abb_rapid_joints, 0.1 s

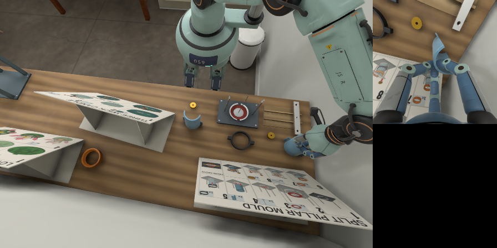R joints -40 50 62 -6 63 -36, 486 410 109, 0 -1 -100, 21 98 -1, 2, tips 0 -8 145, 10 5 146, -7 3 146. Torso joints 281. Base. Camera 673 51 731, -32 -11 -94, -16 99 -6
MoveAbsJ [-39.6,49.9,61.9,-5.9,62.6,-35.6], vmax, fine, tool0;
g_MoveTo 1.6;
Set_thumb [0.0,-8.2,145.4];
Set_index [9.8,5.2,145.7];
Set_middle [-6.6,2.7,145.6];
Set_torso [281.2];
Set_base [0.0,0.0,0.0];

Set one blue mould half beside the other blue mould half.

MoveAbsJ [-39.2,47.2,63.8,-5.5,62.9,-33.8], vmax, fine, tool0;
g_MoveTo 0.0;
Set_thumb [0.0,-3.5,142.6];
Set_index [0.9,0.3,141.0];
Set_middle [1.2,-0.1,141.7];
Set_base [-0.1,-0.1,0.0];
